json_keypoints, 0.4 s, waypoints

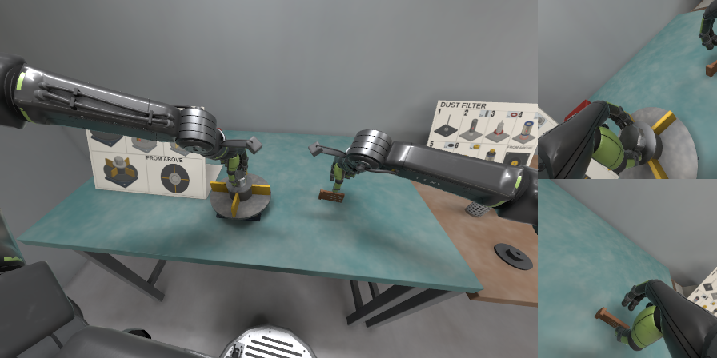R 544 -102 83, 0 0 -100, 100 -4 0, 35, tips 15 22 124, 24 71 125, 6 72 125, -10 40 66, -22 39 60. L 471 189 127, 1 0 -100, -100 2 -1, 42, tips 16 -16 125, 25 -74 126, 6 -73 127, -10 -40 66, -21 -39 60. Base. Head 12 43. Camera 104 18 480, 71 15 -68, 21 -98 0
{"right": {"points": [544.2, -102.1, 203.0, 516.5, -101.2, 83.0, 571.3, -103.5, 82.9], "thumb": [15.0, 21.7, 124.1], "index": [23.8, 71.5, 125.2], "middle": [6.0, 71.6, 124.8], "ring": [-10.2, 40.5, 66.1], "little": [-21.7, 38.9, 59.6]}, "left": {"points": [470.1, 189.5, 247.3, 440.0, 190.0, 127.0, 502.3, 188.7, 127.6], "thumb": [15.5, -16.1, 124.9], "index": [24.5, -73.5, 126.1], "middle": [6.0, -73.4, 126.5], "ring": [-9.7, -40.1, 66.0], "little": [-21.3, -39.0, 59.7]}, "base": [0.0, 0.0, 0.000], "head": [0.212, 0.749]}

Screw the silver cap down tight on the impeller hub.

{"right": {"points": [544.2, -102.4, 203.1, 516.4, -101.4, 83.2, 571.2, -103.7, 83.0], "thumb": [14.9, 21.2, 124.4], "middle": [6.0, 71.7, 124.8], "ring": [-10.2, 40.5, 66.2], "little": [-21.4, 38.8, 59.6]}, "left": {"points": [469.2, 188.8, 246.6, 448.2, 195.2, 126.5, 491.4, 183.2, 126.7], "thumb": [19.5, -58.8, 109.7], "index": [21.4, -54.0, 120.0], "middle": [6.0, -54.9, 118.3], "ring": [-9.7, -40.1, 61.9], "little": [-20.4, -39.0, 56.6]}, "base": [0.0, 0.2, 0.000]}
